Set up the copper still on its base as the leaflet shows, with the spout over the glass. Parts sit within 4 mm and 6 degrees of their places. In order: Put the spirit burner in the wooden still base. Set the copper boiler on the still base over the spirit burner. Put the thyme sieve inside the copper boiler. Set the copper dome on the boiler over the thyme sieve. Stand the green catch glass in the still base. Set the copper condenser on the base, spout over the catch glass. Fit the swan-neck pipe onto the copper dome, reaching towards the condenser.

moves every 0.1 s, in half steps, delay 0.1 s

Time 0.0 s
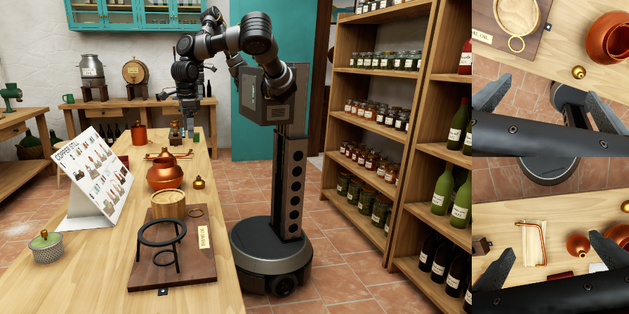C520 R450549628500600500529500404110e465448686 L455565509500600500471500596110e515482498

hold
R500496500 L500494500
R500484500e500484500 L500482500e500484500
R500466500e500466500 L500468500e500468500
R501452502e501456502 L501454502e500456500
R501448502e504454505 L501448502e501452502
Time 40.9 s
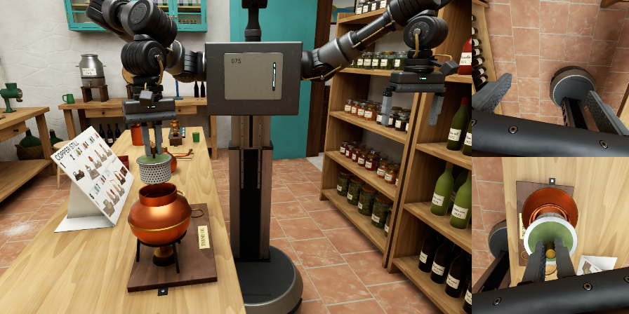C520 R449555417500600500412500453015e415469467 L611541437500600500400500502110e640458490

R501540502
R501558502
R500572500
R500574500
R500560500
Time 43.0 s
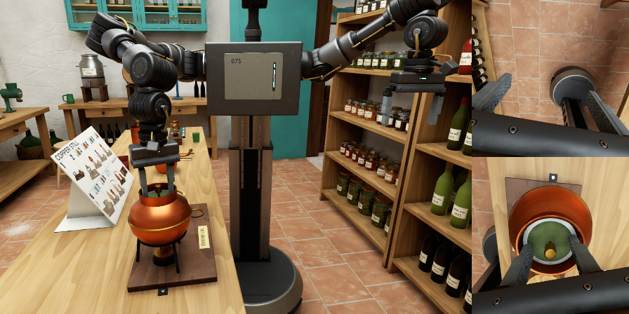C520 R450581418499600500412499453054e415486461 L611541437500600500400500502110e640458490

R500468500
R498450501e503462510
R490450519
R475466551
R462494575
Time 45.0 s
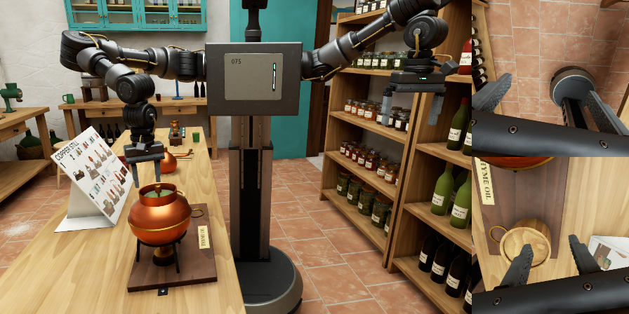C520 R430594458500600500411500455054e382494481 L611541437500600500400500502110e640458490

B490500490
B479500478
L498496507 B467501466
L495494510 B456502456
R497498508 B448502448
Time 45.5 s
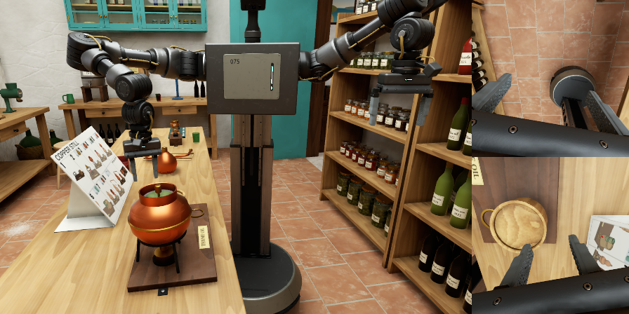C520 R422594475500600501408500462054e378494498 L602542440500600500400500509110e636458491

R498498507 B443503444
L501500502 B438503438
R501498502 B435504436
B434504435
L501496504 B438504438
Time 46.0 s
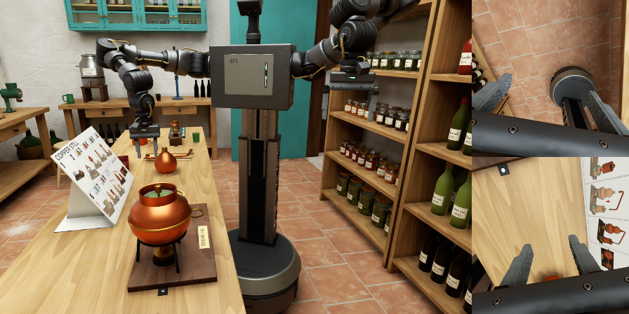C520 R409594533500600500401500484054e371494562 L575542457500600500405500532110e621458498

B441503442
B447503448
B454502455
R502500496 B464502465
L500504494 B474501475
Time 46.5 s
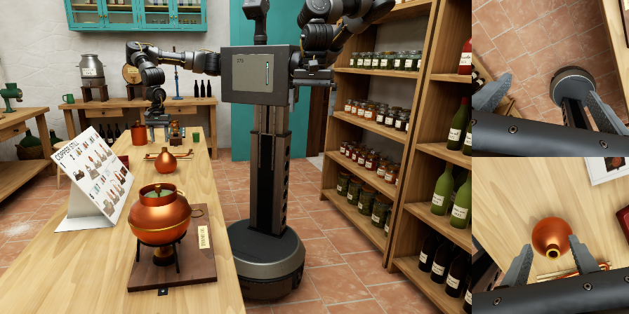C520 R408593584500600500400500504054e377494623 L556541477500600500414500550110e608458507

R500502494 L502502496 B486501487
R501502492 L502504493
hold
hold
hold
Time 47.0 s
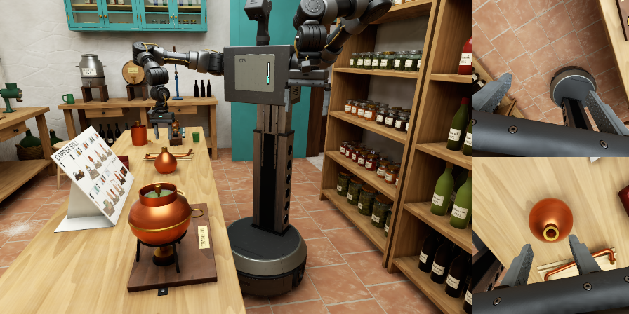C520 R410594592500600500400500507054e381494636 L554542479500600500415500553110e606458510

hold
hold
hold
hold
hold
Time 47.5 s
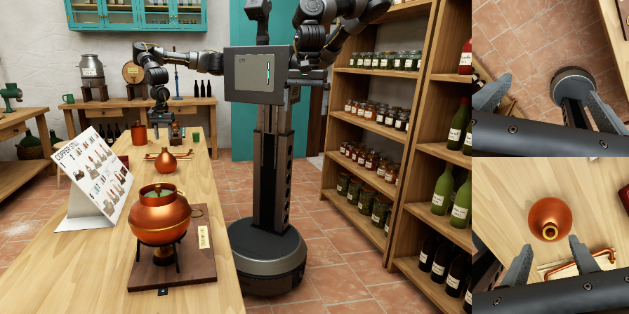C520 R410594592500600500400500508054e381494637 L553541480500600500415500553110e606458510

hold
R500508500
R500518500
R500536497
R499548496
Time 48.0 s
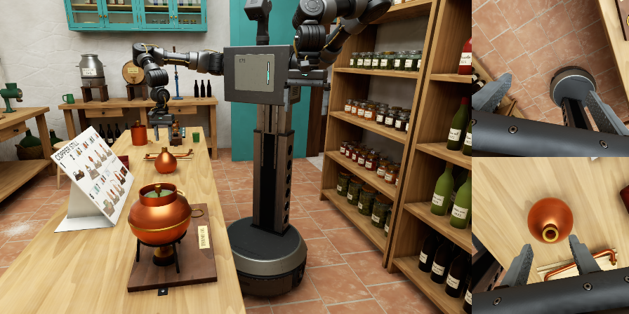C520 R410596592500600500400500508054e381496636 L553541480500600500415500553110e606458510

R497552497
R499546498e496546501
R500534500
R500522503
R500512500
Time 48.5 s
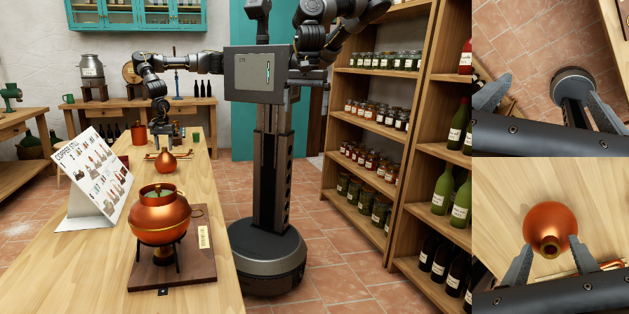C520 R409608592500600500400500508054e381506634 L553541480500600500415500553110e606458510

hold
hold
hold
hold
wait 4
R500498503500500500460
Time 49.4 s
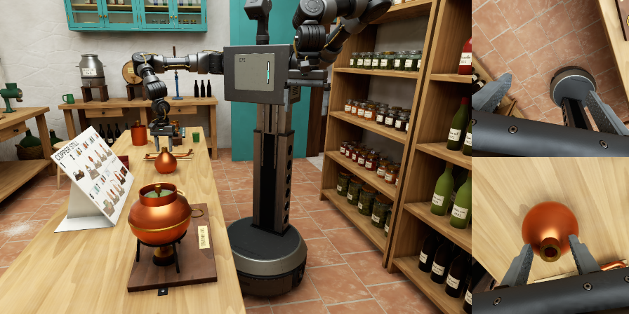C520 R409609592500600500400500508054e381507634 L553541480500600500415500553110e606458510

R500498503500500500460
R500500500500500500460
R500500500500500500460
R500500500500500500469
R500500500
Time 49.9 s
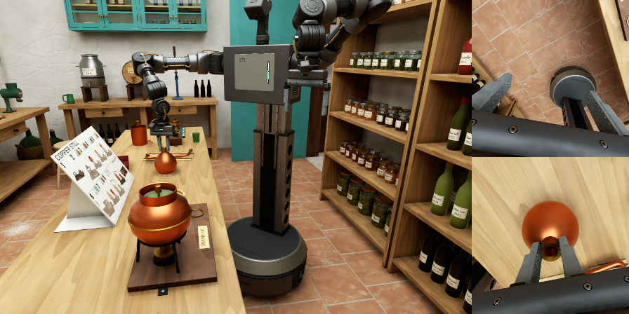C520 R409609592500600500400500508027e381507634 L553541480500600500415500553110e606458510

R500494500
R500484500
R500464497
R501442492
R500422476
R498412452
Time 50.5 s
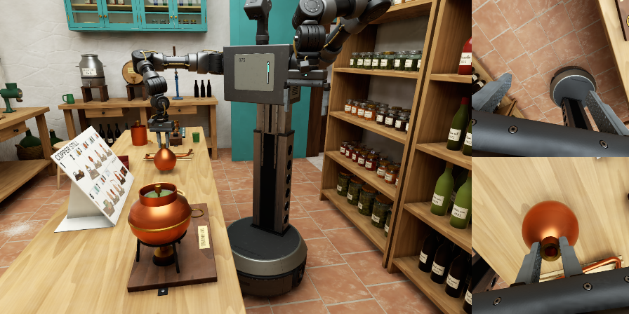C520 R409602591500600500400500508027e381502635 L553541480500600500415500553110e606458510

R498408433
R498410428e521438460
R498412428e527436458
R497410429e536424456
R497408429e539426456
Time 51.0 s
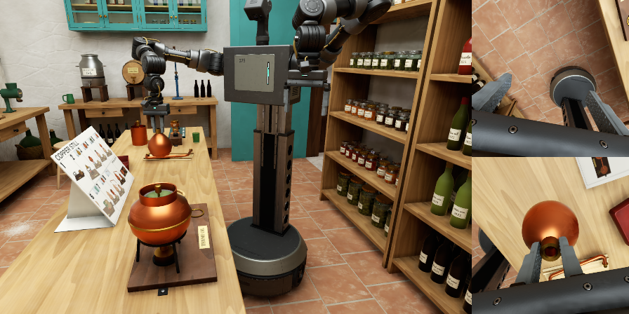C520 R408579575500600500400500508027e385487626 L553542480500600500415500553110e606458510

R497410429e540434458
R498410428e549430455
R497412429e554434456
R498418433498498501500e551448458
R499428443e547462462
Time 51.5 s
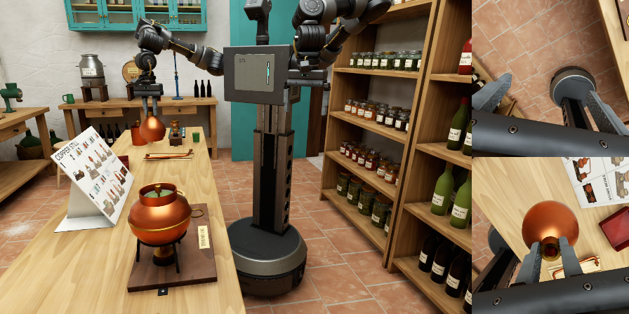C520 R407555556500600500400500508027e397469614 L553541480500600500415500553110e606458510

R499446459e538470470
R498464473e528476481
R498480486e518484490
Re507494496
hold
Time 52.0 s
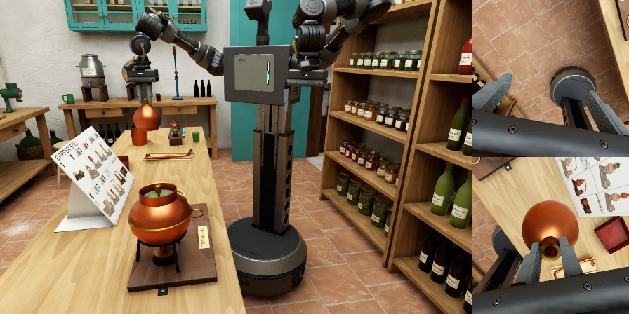C520 R407543546500600500400500507027e407461607 L553541480500600500415500553110e606458510

hold
hold
B500500501
B505500505
B515500514
B527500522
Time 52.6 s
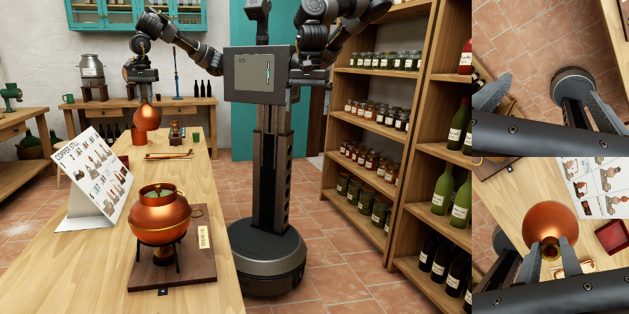C520 R408542542500600499400500505027e406461605 L556541480500600500414500551110e607458510

R502502487 L502506490 B537500525
R498502489502500499500 B545500532
R496502493 L498504494 B552501540
R500498500 B558501547
B561501552
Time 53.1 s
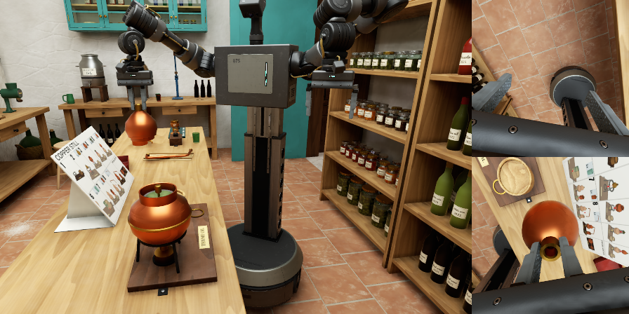C520 R414542501500600500401500489027e403461567 L570541463500600500407500537110e616458503

L506502498 B562501556
B563502559
B561502558
B556501553
B551501548
